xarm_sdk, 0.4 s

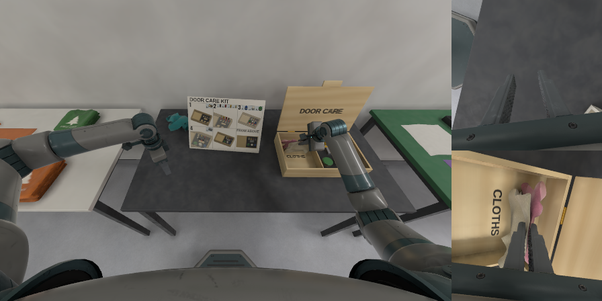R 696 -407 115, 50 -1 -86, 86 0 50, 6. L 521 273 137, -1 0 -100, 87 50 -1, 39. Base. Head 0 52. Camera 131 0 770, 61 0 -79, 0 -100 0
right.set_servo_cartesian([696.4, -406.6, 115.2, 149.8, 0.3, 89.9])
right.set_gripper_position(43)
left.set_servo_cartesian([521.0, 273.2, 137.2, -179.5, -0.5, 119.7])
left.set_gripper_position(257)
base.move(0.0, 0.0, 0.0)
head.move(0.0, 51.9)

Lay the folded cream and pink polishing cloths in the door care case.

right.set_servo_cartesian([669.5, -408.2, 93.5, 144.1, 0.4, 89.8])
right.set_gripper_position(39)
left.set_servo_cartesian([521.0, 273.2, 137.1, -179.5, -0.5, 119.7])
